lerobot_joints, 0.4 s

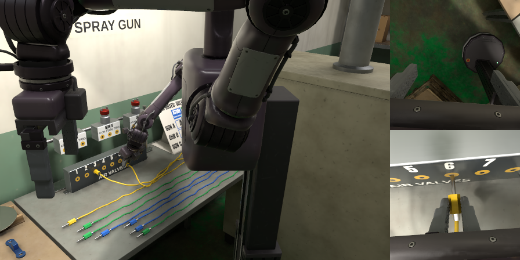R joints 12 80 -62 86 -16 -27 127, 382 -581 68, 36 -35 -86, -70 -71 0, 16. L joints 15 147 2 112 -84 59 109, 331 389 605, 0 0 -100, 0 -100 0, 110. Torso joints 902. Base. Camera 170 815 846, -8 -91 -40, -100 7 3
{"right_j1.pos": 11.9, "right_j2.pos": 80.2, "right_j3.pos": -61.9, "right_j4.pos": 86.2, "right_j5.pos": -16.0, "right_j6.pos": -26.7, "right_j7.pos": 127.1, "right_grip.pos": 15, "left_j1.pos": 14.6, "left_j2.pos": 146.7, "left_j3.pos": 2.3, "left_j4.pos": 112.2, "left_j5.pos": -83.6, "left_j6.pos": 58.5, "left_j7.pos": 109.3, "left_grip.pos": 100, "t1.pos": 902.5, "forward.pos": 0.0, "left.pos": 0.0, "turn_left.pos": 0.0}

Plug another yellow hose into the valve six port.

{"right_j1.pos": 17.3, "right_j2.pos": 78.7, "right_j3.pos": -65.6, "right_j4.pos": 82.1, "right_j5.pos": -17.4, "right_j6.pos": -24.5, "right_j7.pos": 126.4, "right_grip.pos": 0, "left_j1.pos": 14.4, "left_j2.pos": 146.7, "left_j3.pos": 2.5, "left_j4.pos": 112.3, "left_j5.pos": -83.5, "left_j6.pos": 58.5, "left_j7.pos": 109.5, "left_grip.pos": 100, "t1.pos": 903.0, "forward.pos": 0.0, "left.pos": 0.0, "turn_left.pos": 0.0}
